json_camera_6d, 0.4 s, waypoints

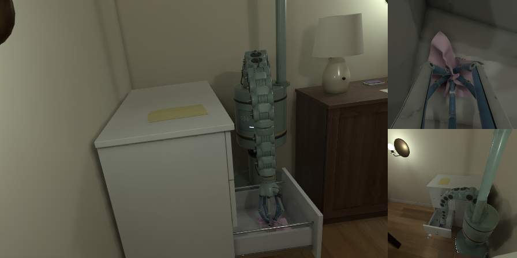R 367 439 1281, 12 99 8, -79 4 62, 5, tips 0 -8 189, 9 -3 189, 5 7 190, -6 8 189, -9 -3 189. Camera 910, -12 -93 -35
{"arm": {"position": [0.367, 0.439, 1.281], "rotation": [-0.607, 0.139, -0.783, -0.786, 0.041, 0.616], "gripper": 0.005, "thumb": [0.000, -0.008, 0.189], "index": [0.009, -0.003, 0.189], "middle": [0.005, 0.007, 0.190], "ring": [-0.006, 0.008, 0.189], "little": [-0.009, -0.003, 0.189]}}

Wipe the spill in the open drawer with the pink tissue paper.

{"arm": {"position": [0.341, 0.437, 1.299], "rotation": [-0.607, 0.139, -0.783, -0.786, 0.042, 0.617], "gripper": 0.015, "thumb": [0.000, 0.008, 0.181], "index": [-0.015, 0.005, 0.177], "middle": [-0.010, -0.014, 0.177], "ring": [0.009, -0.013, 0.177], "little": [0.015, 0.005, 0.178]}}
